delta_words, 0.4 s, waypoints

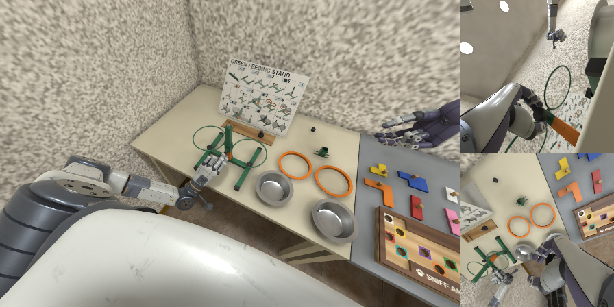R 414 308 299, -94 34 7, 34 94 -3, 32, tips 15 23 124, 24 70 126, 7 70 125, -10 40 66, -21 39 60. L -35 545 376, 46 0 89, -47 85 24, 27, tips 15 -24 124, 24 -66 126, 6 -65 125, -10 -40 65, -21 -39 59. Base. Head 24 54. Camera 1494, 0 81 59, 100 0 0

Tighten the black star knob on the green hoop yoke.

R right 0 open 1t500500500i500501500r500500500l500500500 L right 0 tipaway 14 tipleft 27 close 16t501493499i499504499m500504498r500500495l502500495 B500500500
